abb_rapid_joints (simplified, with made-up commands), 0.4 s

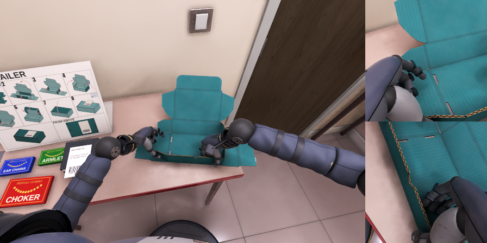R joints 51 35 -83 105 53 -63 29, 409 -53 26, -31 -11 -94, 67 68 -31, 42, tips 15 18 124, 21 75 125, 4 76 125, -13 77 121, -28 78 109. L joints -12 21 -8 116 36 -54 27, 435 147 40, 4 -57 -82, -100 -6 0, 54, tips 14 1 124, 16 -92 125, 6 -44 75, -10 -40 66, -21 -39 60. Torso joints 810. Base. Head 9 54. Camera 119 11 662, 58 9 -81, 15 -99 0
T_ROB_R: MoveAbsJ [51.2,34.6,-82.7,104.8,53.3,-63.1,29.3], v10, fine, tool0;
T_ROB_R: g_MoveTo 42.1;
T_ROB_R: Set_thumb [15.1,18.3,124.1];
T_ROB_R: Set_index [21.2,75.1,125.0];
T_ROB_R: Set_middle [3.8,75.6,124.6];
T_ROB_R: Set_ring [-12.8,77.1,121.3];
T_ROB_R: Set_little [-27.6,77.7,109.1];
T_ROB_L: MoveAbsJ [-11.8,21.3,-7.6,116.0,36.0,-53.7,27.2], v10, fine, tool0;
T_ROB_L: g_MoveTo 53.7;
T_ROB_L: Set_thumb [14.1,0.9,124.4];
T_ROB_L: Set_index [15.5,-91.8,125.2];
T_ROB_L: Set_middle [6.0,-43.6,74.5];
T_ROB_L: Set_ring [-9.8,-40.2,66.3];
T_ROB_L: Set_little [-20.9,-38.8,59.9];
Set_torso [810.0];
Set_base [0.0,0.0,0.0];
Set_head [8.6,54.4];

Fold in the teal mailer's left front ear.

T_ROB_R: MoveAbsJ [51.0,34.2,-82.9,103.1,54.7,-62.6,28.0], v20, fine, tool0;
T_ROB_R: g_MoveTo 50.2;
T_ROB_R: Set_thumb [14.1,18.3,125.1];
T_ROB_R: Set_index [21.2,75.1,125.1];
T_ROB_R: Set_middle [3.7,92.1,128.7];
T_ROB_R: Set_ring [-13.9,84.5,123.4];
T_ROB_R: Set_little [-27.5,77.6,109.1];
T_ROB_L: MoveAbsJ [-7.8,15.2,-13.4,114.5,28.2,-55.9,29.4], v150, fine, tool0;
T_ROB_L: g_MoveTo 50.2;
T_ROB_L: Set_thumb [15.1,-2.1,124.4];
T_ROB_L: Set_index [15.6,-92.0,125.1];
T_ROB_L: Set_middle [6.0,-43.7,74.6];
T_ROB_L: Set_ring [-9.9,-40.3,66.3];
T_ROB_L: Set_little [-20.6,-38.7,60.0];
